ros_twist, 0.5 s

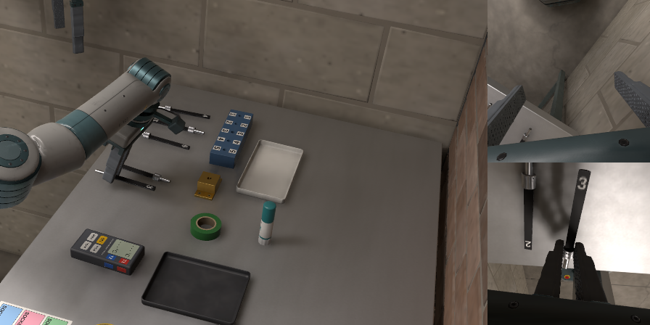R 484 -379 33, -20 25 -95, -77 -64 -1, 15. L 523 -2 170, 0 0 -100, 0 100 0, 128. Camera 88 -1461 919, 45 67 -59, 86 -50 9

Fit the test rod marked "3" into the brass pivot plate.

right_twist: {linear: {x: 0.007, y: -0.001, z: 0.035}, angular: {x: -0.15, y: -0.13, z: 0.01}}
right_gripper: {position: 0.008}
left_twist: {linear: {x: 0.000, y: 0.000, z: 0.000}, angular: {x: 0.00, y: 0.00, z: 0.00}}
left_gripper: {position: 0.128}
